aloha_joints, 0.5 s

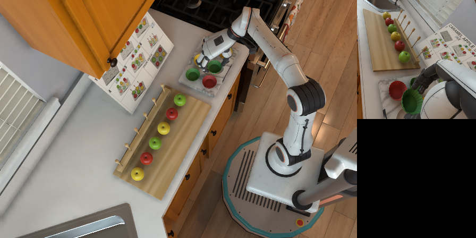R joints 48 7 99 15 87 -121, 490 -267 97, 3 2 -100, 82 57 4, 61, tips 22 24 177, 34 107 178, 9 107 178, -14 61 79, -31 60 72. Torso joints 408. Base. Camera 274 475 1460, 19 -30 -93, -93 -35 -8
[0.845, 0.130, 1.724, 0.269, 1.525, -2.111, 0.45, 0.022, 0.024, 0.177, 0.034, 0.107, 0.178, 0.009, 0.107, 0.178, -0.014, 0.061, 0.079, -0.031, 0.060, 0.072, 0.408, 0.000, 0.000, 0.000]

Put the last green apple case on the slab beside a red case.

[0.890, 0.209, 1.681, 0.262, 1.529, -2.174, 0.34, 0.022, 0.033, 0.176, 0.033, 0.102, 0.178, 0.009, 0.102, 0.177, -0.014, 0.062, 0.079, -0.031, 0.059, 0.072, 0.408, 0.000, 0.000, 0.000]
